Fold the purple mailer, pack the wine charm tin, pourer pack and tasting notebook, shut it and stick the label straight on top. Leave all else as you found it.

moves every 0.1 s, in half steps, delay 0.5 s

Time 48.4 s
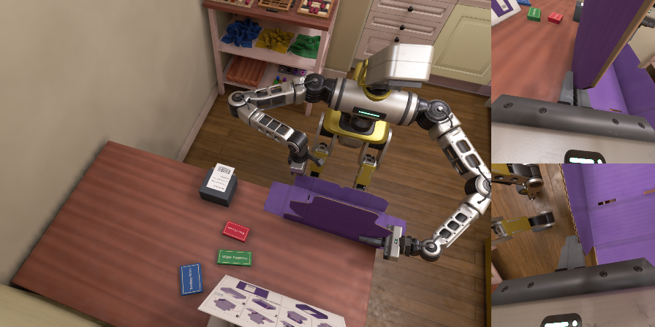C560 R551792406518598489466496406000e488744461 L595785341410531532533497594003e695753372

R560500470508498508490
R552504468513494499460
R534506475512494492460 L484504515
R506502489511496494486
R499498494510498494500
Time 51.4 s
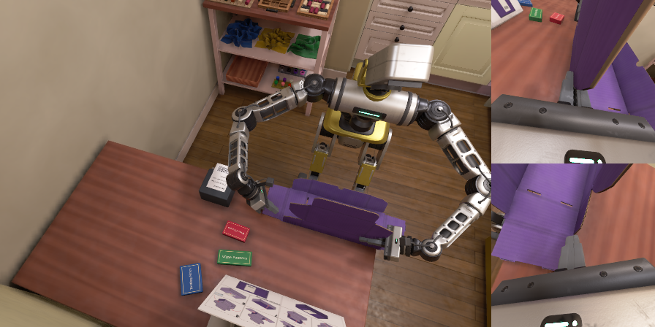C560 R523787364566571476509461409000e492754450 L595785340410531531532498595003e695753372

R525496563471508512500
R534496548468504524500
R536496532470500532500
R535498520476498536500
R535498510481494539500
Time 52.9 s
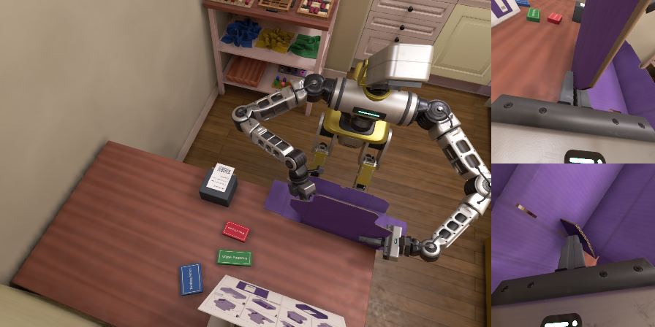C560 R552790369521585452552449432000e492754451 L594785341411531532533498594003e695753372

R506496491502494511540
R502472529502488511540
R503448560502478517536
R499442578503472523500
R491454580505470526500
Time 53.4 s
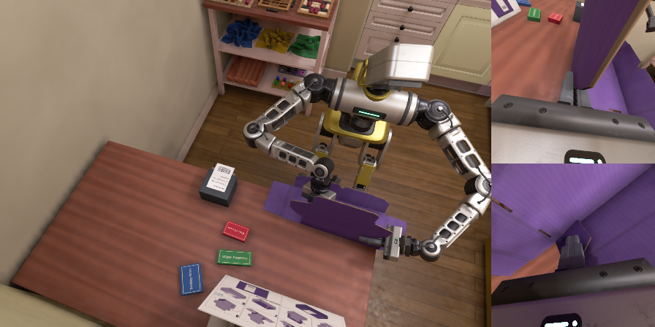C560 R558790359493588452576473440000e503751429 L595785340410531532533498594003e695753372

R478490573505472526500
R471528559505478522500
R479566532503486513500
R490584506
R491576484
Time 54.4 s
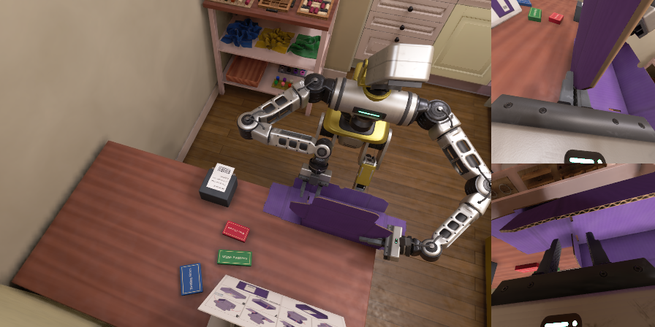C560 R554792381483586453594500467044e497747436 L595785340410531531532498595003e695753372

hold
hold
hold
hold
hold
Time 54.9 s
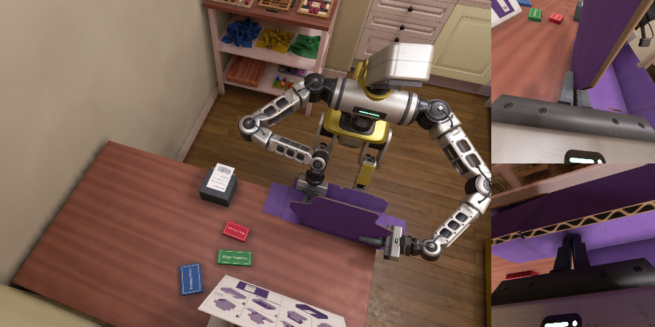C560 R551800374484586452594500467002e498751436 L595785341410531531532498595003e695753372

R498502498500500500500
hold
hold
hold
R500500500
hold
hold
hold
R500500500500500500522
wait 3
R498494498
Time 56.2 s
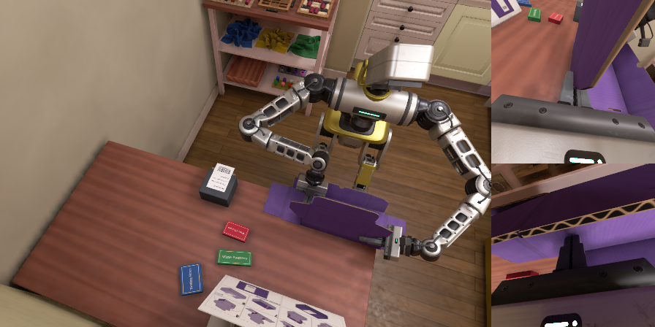C560 R551800374484586452594500467002e498751436 L595785341410531531532498595003e695753372

R497470495
R495446495502500498500
R498438500505504495500
R499438504506510489500
R503444507510516484500
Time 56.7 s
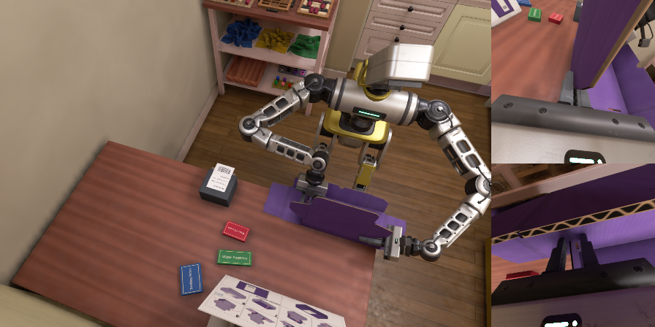C560 R551800374483586452594500467024e498751436 L595785340410531531532498595003e695753372

R502450509511518480500
R504460509510514484500
R503472507506510489500
R502486502503504495500
hold
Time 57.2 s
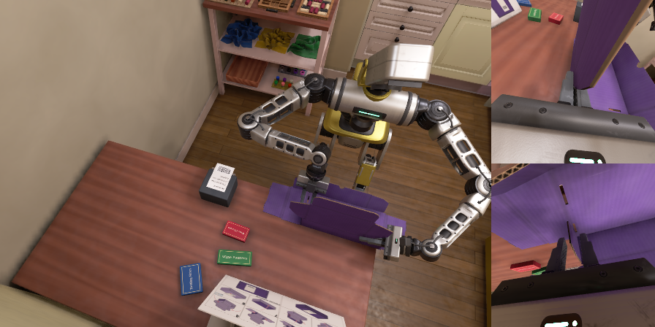C560 R551787373486588455593497464024e498745435 L595785340410531531532498595003e695753372

hold
hold
hold
hold
R498502500
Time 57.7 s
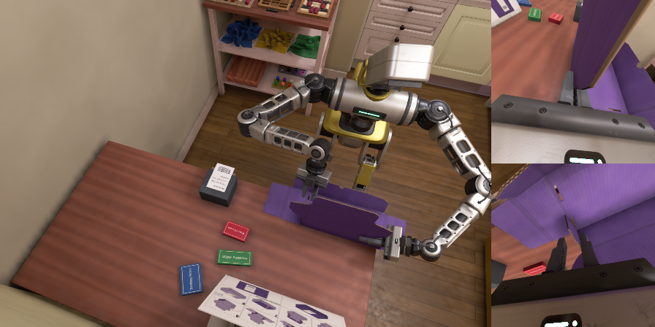C560 R552777375492593463588489453024e497741435 L595785340410531531532498595003e695753372

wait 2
R502502502500504498476
R502502521508522492500
R502502539514540483500
R500502547517550479500
R499502549519550480500
R501502549519550478500
R501502549519550478500
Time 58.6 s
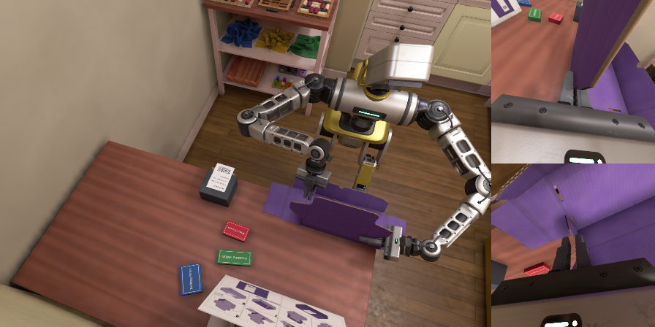C560 R551778376492593464586488450000e497741435 L595785340410531531532498595003e695753372

R501502549519550480500
R501502549519550480500
R501502549519552478500
R500502547519552478500
R501506543519550480500
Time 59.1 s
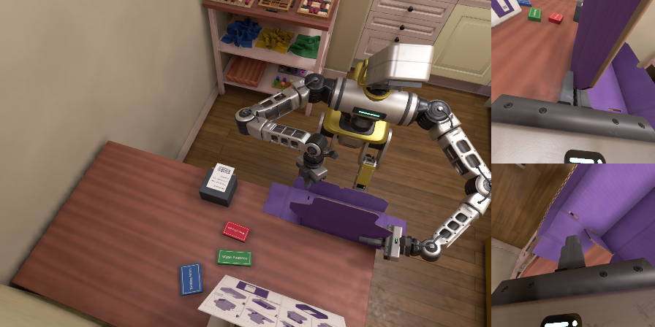C560 R552778389499598482552485416000e496742438 L595785340410531531532498595003e695753372

R500512537516548481500
R499536534512542484500
R495562532505534489500e486514563
R491568514499526494500e491512551
R487556493494522501500
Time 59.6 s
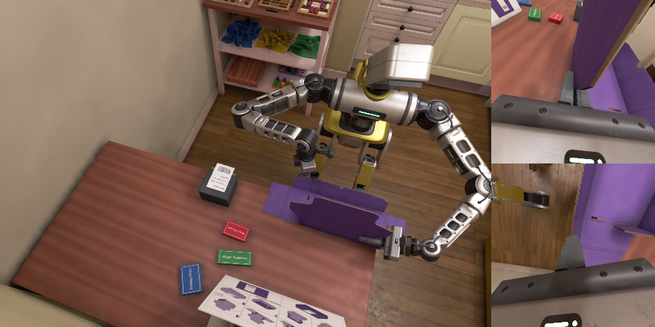C560 R552778402514599496505496400000e492744447 L595785340410531531532498595003e695753372

R488528471485516513500
R489500459479510520540
R494490470486504515540
R498496489494502507540
R498500498498500502531
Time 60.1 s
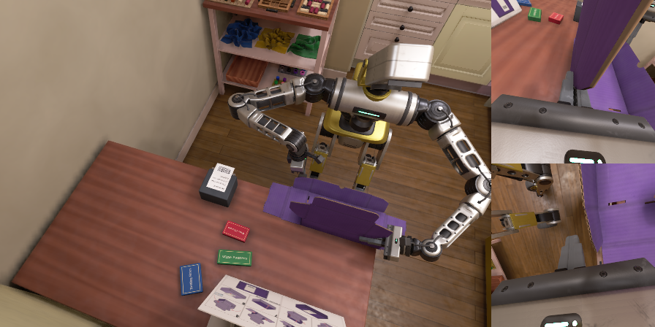C560 R551791409524597496472503404000e488747461 L595785340410531531532498595003e695753372

hold
hold
R503498497
R510494482501500506500
R522490466501500513496
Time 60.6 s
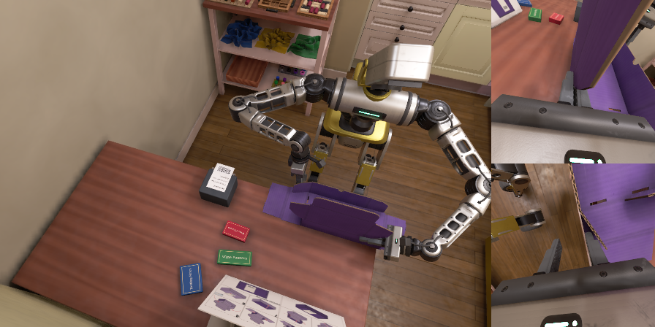C560 R549792403512598484466489407055e489748459 L595785340410531531532498595003e695753372

R532490464500500516500
R539492470499500516500
R545496479501500515500
R550498484504500511480
R544498485509500506500
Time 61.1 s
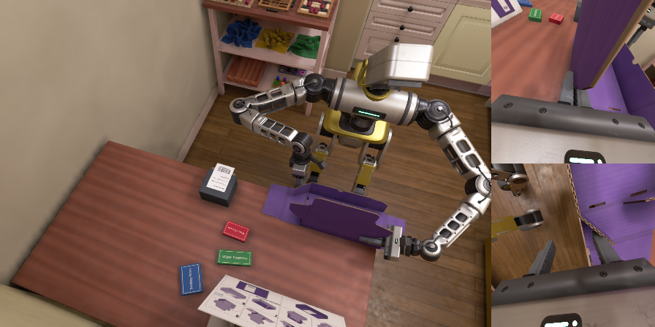C560 R550791400510598484466488407062e489749456 L595785340410531531532498595003e695753372

R532500483512500501461
R517500487513500499500
R504500491509500496500
R501500494509498496500
R499500494509498496500
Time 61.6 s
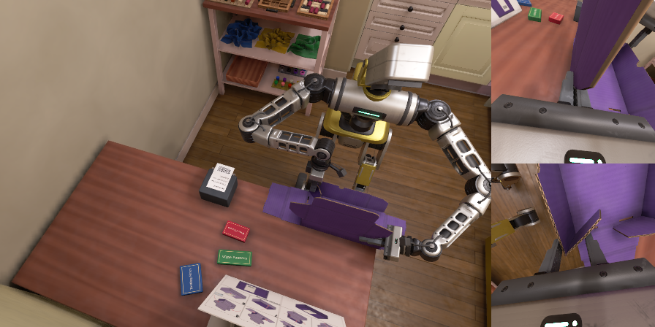C560 R562790394497599487468486406040e499749434 L595785340410531531532498595003e695753372

hold
hold
hold
R500500500500500500500
hold
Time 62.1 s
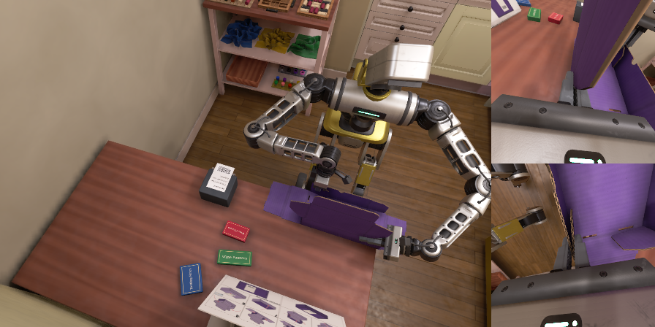C560 R565790391498600497467497406007e504749427 L595785340410531532533498594003e695753372

hold
hold
R500500500500500500500
hold
hold
hold
R500500500500500500533
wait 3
R500492498500498500516
R499456496500496498500e499452494
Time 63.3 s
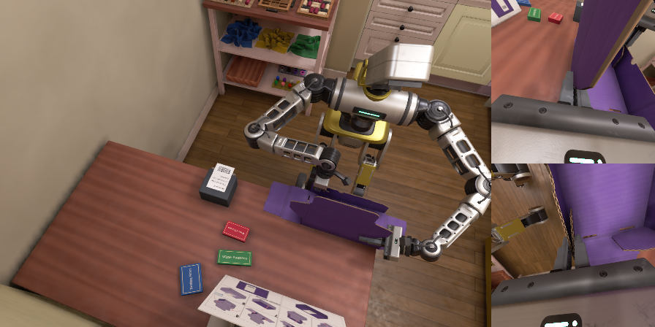C560 R564790391499600499466498406007e504749427 L595785340410531532533498594003e695753372

R497426493502494498490e497418493
R494436490499482506500e501422496 Le498500500
R490466488495464511500e502440498
R488488489493452515500e502464500
R488494489490446516500
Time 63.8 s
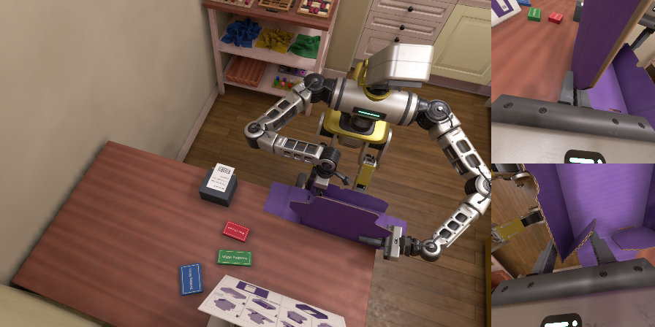C560 R565788391499600499467499406056e504749427 L595785340410531532533498594003e695753372

R490496490490444516500
R490498490490444516500
R488500489490444518500
R486500489490444518500
R486500489492444517500
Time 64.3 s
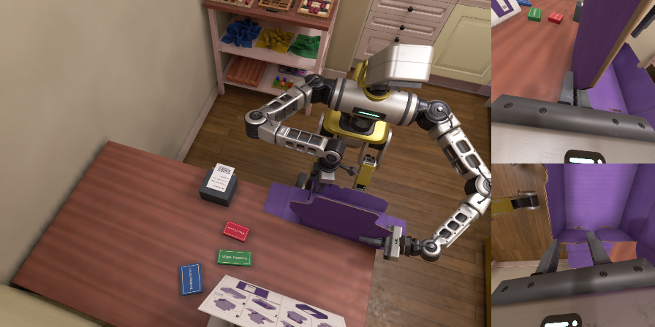C560 R562777388492599494496493400046e504732426 L595785340410531532533498595003e695753372

R488500489492446517500
R490500492490446516500
R490500492490444518500
R488502491490444518500
R488508489490448518500
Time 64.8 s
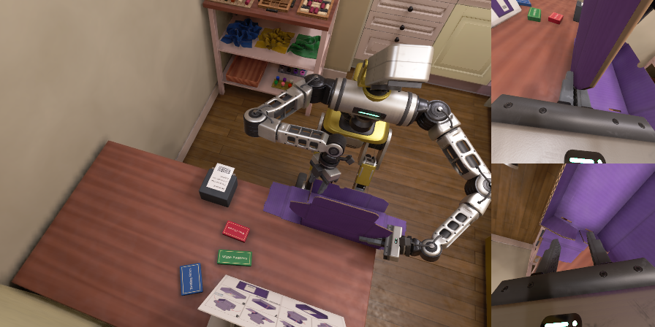C560 R559776385483596478548488413046e503731427 L595785340410531532533498595003e695753372

R488530487490458518500
R489554485492470519500
R492576488495484511500
R496584489
R493570478
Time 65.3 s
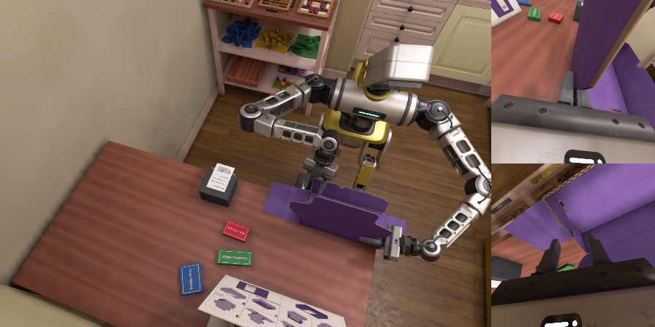C560 R556776383484590460586493449046e499731433 L595785340410531532533498595003e695753372

R488552469e503520497
R487538464e503510495
R489528467500500500460
R492524482502500500460
R497520497500500500460
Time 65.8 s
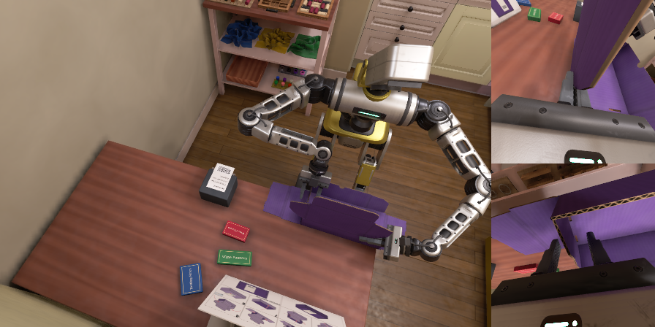C560 R554794379483587453594500467046e498739435 L595785340410531532533498595003e695753372

R499514504
hold
R499514504498500502460
R499514504498500502486
hold
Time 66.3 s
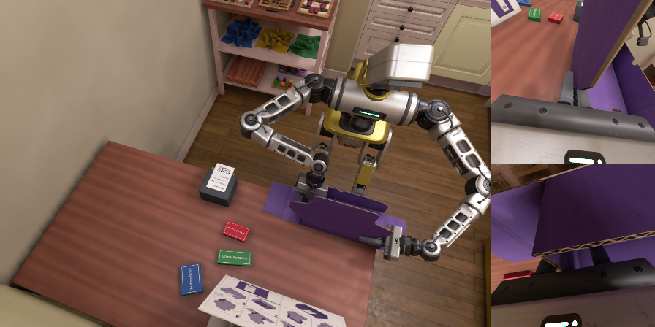C560 R551799371484587454594500467046e499742433 L595785340410531532533498595003e695753372

R501512504
hold
hold
L500500500
hold
hold
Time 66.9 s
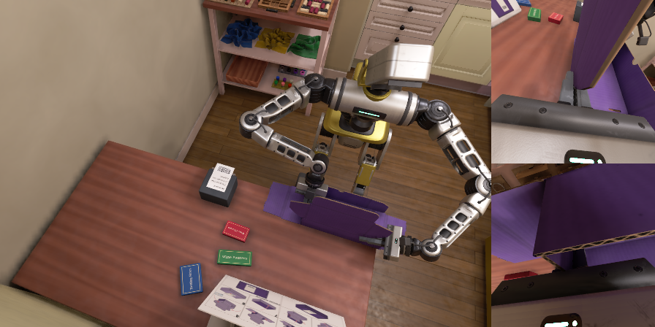C560 R551799371484587454594500466003e499742433 L595785341410531532533498595003e695753372

hold
R501514504498498502500
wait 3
L500502498500500500521
hold
L498498500
L498498500
L500498498
L527492490485506495500
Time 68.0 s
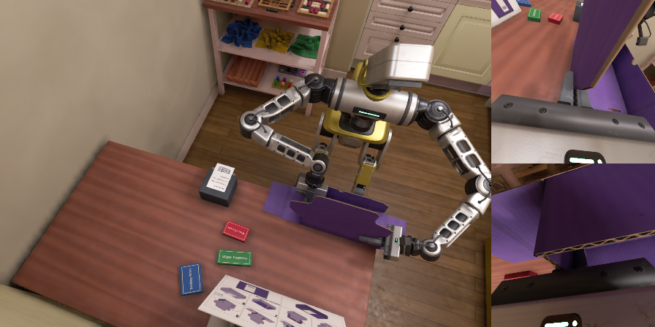C560 R551799371484587454594500466003e499742434 L595785341410531532533498595003e695753372

L562482477466516488500
L585474469452524485500
L589472468450526483476
L574486463450524483500
L552508458450524483500
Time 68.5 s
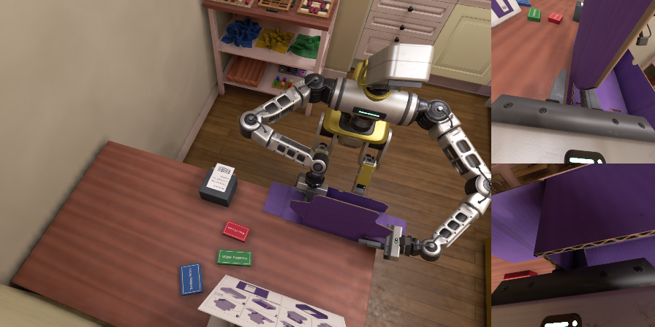C560 R551799371484587453594500467003e499742434 L595785341410531532533498594024e695753372

L514532464458522485500
L479546475468516489500
L454548494481508494500e468504485
L446540513
L468524536493496505500
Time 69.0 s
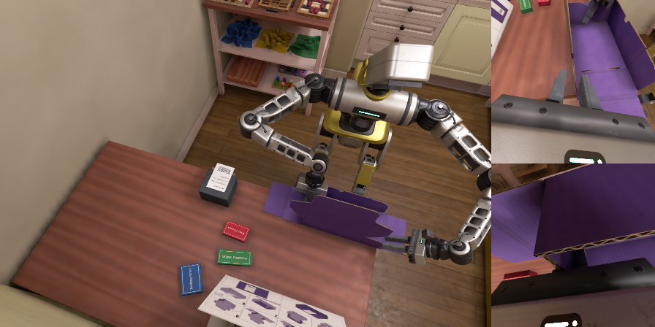C560 R551799371484587453594500467003e498742434 L615779333422555530552529581024e701744373

L506510557485490511500
L521500562473490510500
L510498559464494504500
L493498550458498495500
L485498540457502489500
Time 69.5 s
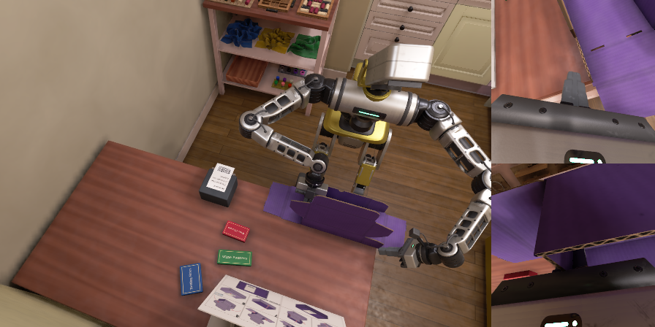C560 R551799371484587453594500467003e498742434 L610789329431568524564542564000e694744370

L479500532461506483500
L476500525464508478500e481464486
L471500520468508470500e457464470
L470500516471510465500e442464465
L469500512473510463500e430466462
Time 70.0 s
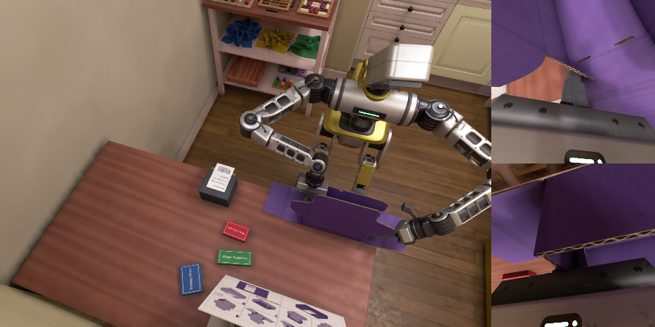C560 R551799371484587453595499468003e498742434 L610790344427568501558561554000e711742380

L470502508474508461500
L467498503473510463500
R501514504500502502500 L467502499471512465500
L458502485472516467500
L447502472476518468500
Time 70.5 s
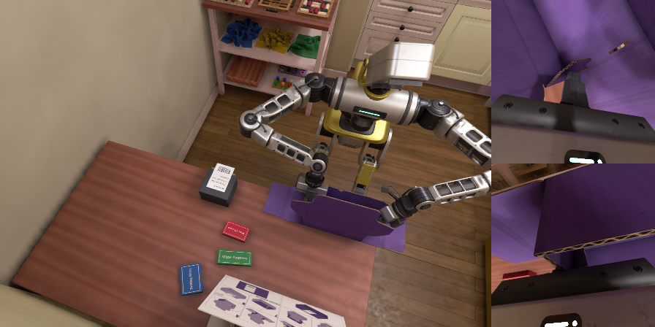C560 R551799371484587453595499468003e498742434 L604790351443580481575560528000e704733375

L457500474484514478500
hold
L508486510509502498500
L524466532527500498500
L531452546537502498500
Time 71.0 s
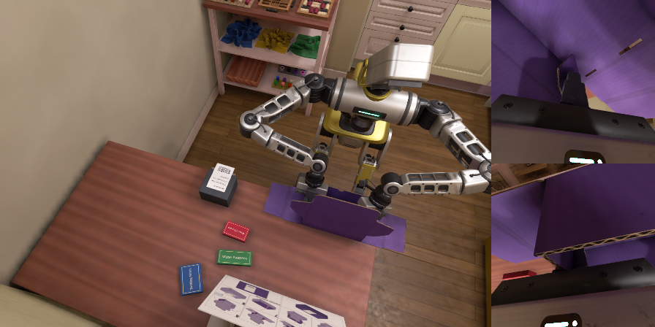C560 R551799371484587453595500468003e498742434 L595790351469588464593535506000e682725367

L534452550539502498500
L545464557535500498500
L559478566531500499500e560494517
L568490572524500501500
L572498575520500502500
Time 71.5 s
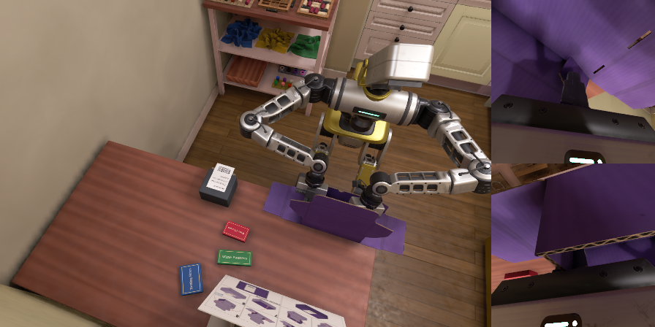C560 R551799372483587453594500466003e499742434 L592787351477591467597525500000e675722366

L572506575520498502500
L570512575522498501500
L554540561516500500500
L531574537e526528510
L521568498
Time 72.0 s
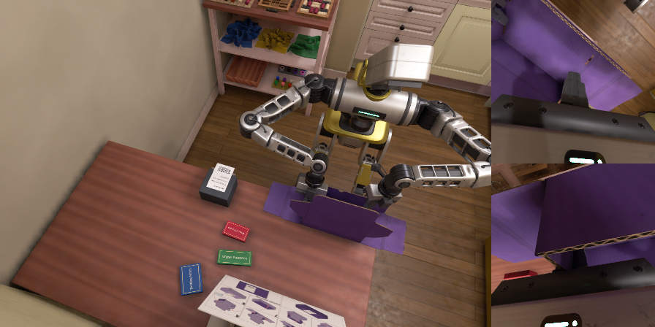C560 R551799372484587453594500467003e499742434 L605778367477597495597524507000e690720370

L523530460
L516504436
L497496432
L473496437
L455496445499498496500
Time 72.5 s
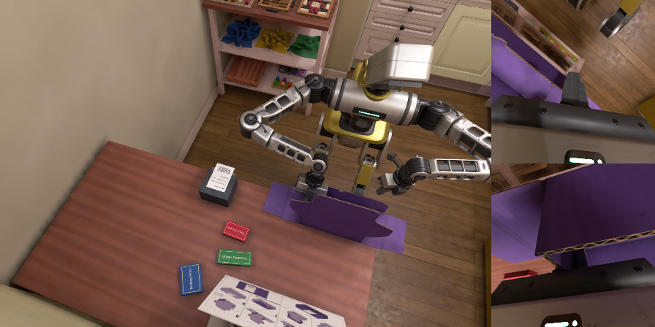C560 R551799372484587453594500467003e498742434 L620786384476597508597524510000e705726376

L443496463500500492500
L432496481500502490500
L431500505503502486500e413484469
L435502527507500485500e409480476
L449502544506500489500
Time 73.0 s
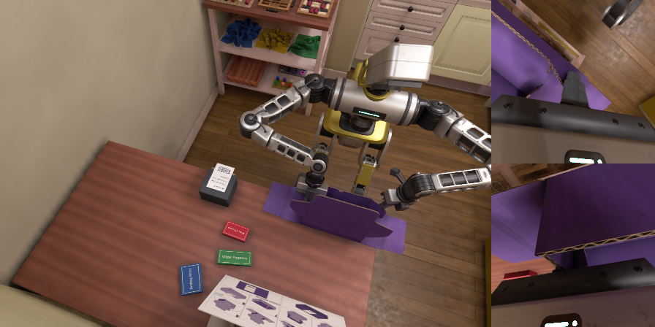C560 R551799372484587453594500467003e499742434 L621790370476597509597523510000e705729376

L465504558501500494500
L481504547
L494502519
L502488482505498507500
L508468446507492516500
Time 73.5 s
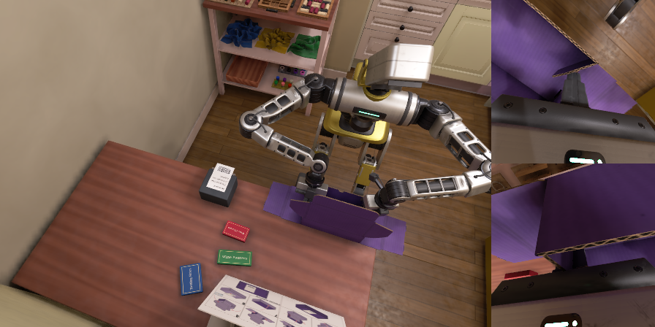C560 R551799372483587453594500466003e499742434 L604789367487598512599512510000e683725367

L524454436508488520500
L545448446507488522500
L566462461509486524500
L584486471509486524500
L595506478509486524500
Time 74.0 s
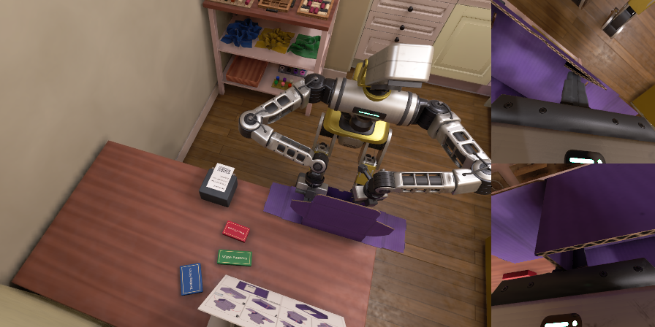C560 R551799372484587453595500468003e498742434 L599788374488598513599511511000e678724366

L599512479509486524500e607532571
L600520481511486525500e597528579
L598528485511488525500
L593542488509490523500
L588556493510494521500
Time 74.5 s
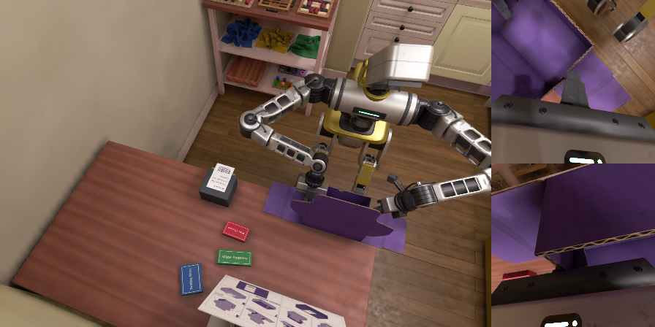C560 R551799372484587453595499468003e498742434 L613779362465592518592530524000e701728374

L575566496510496519500
L562570497509498516500
L537574500506500510500
L510576502
L495554503500500500500
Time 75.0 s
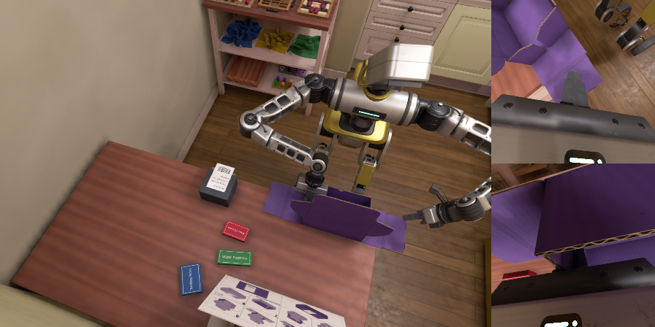C560 R551799372484587453595499468003e498742434 L640785357443580520579548538000e725737394

L496522499
hold
L500500500
hold
L485494511
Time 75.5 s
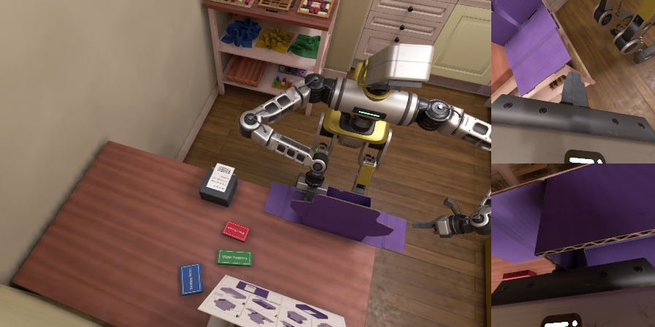C560 R551799372484587453595499468003e498742434 L653804357433571524572554543000e729742399

L468484526500498500500
L461468528
L467450519500498500500
L462438514
L464440504
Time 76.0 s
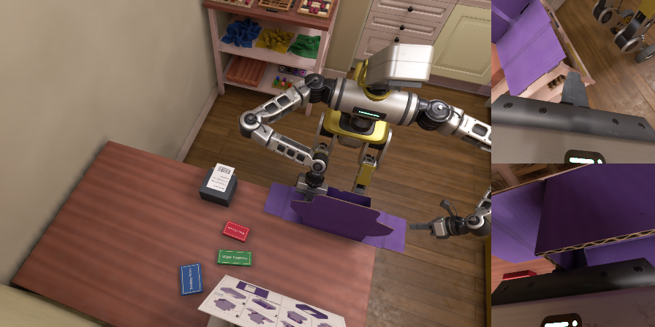C560 R551799372484587453595500468003e498742434 L652807357433571523572554543000e729742399

L463442500500502502500
L458446497498504502500e489488477
L449454497491510504500e481488467
L441464497482520506526e475490464
L439474499476524507500e470494461
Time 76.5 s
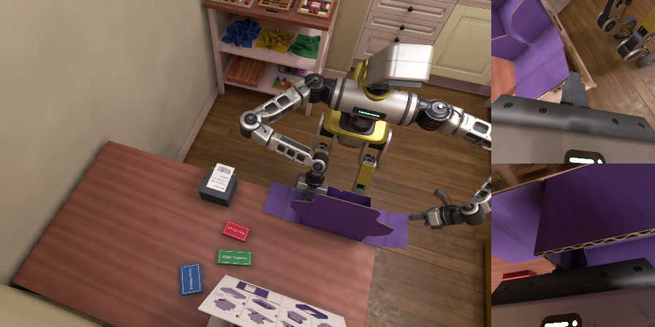C560 R551799372484587453595499468003e498742434 L643795363433571522572554544000e730740401

R502514502 L434482500474526505540e464492457
L447488501474526498530
L457494499474524490524
L466500497474524486500
L473504494475524484512
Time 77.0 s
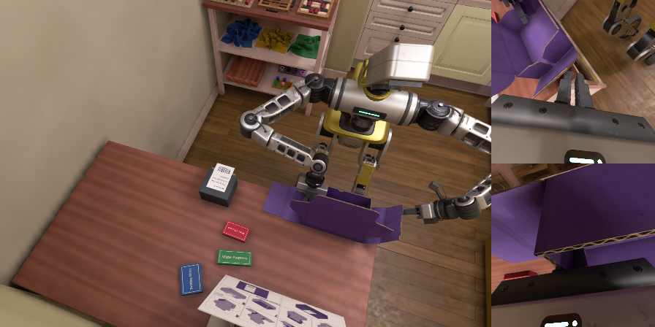C560 R551799372484587453594500467003e498742434 L631782363433571523574560530023e726738394

L477506491476518480500
L479504491475512476500
L477504491473508476500
L474504490470506477500
L474508488470506477500
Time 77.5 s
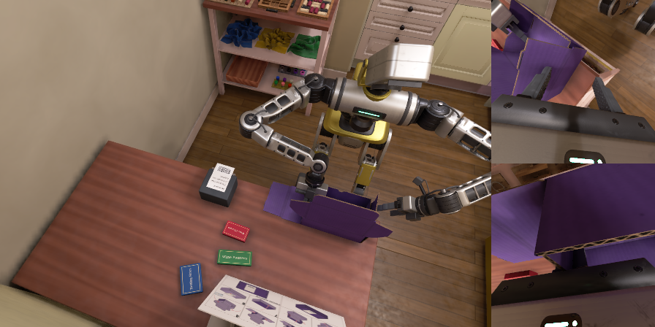C560 R551799372483587453594500466003e499742434 L619780363443580519581559497083e716735384

L474512488470506477486
L474514490468502477500e442468477
L477516493468498477471e437464480
L479520491467496481500e436474482
L477522493465494482488
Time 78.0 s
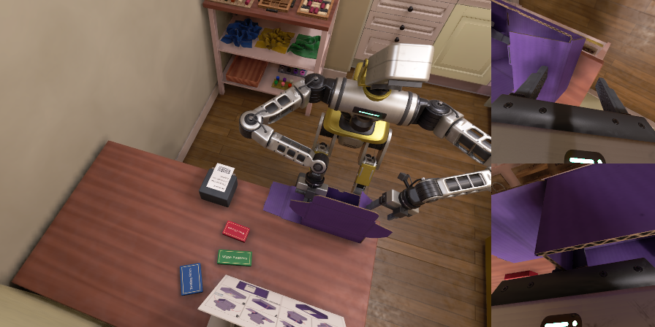C560 R551799372483587454594500466003e499742434 L613781360463593502590537475084e705729376

L479530491468496487500
L487542487471498494500
L493554484477498495500
L497558487479498493484
L505544489485498495500
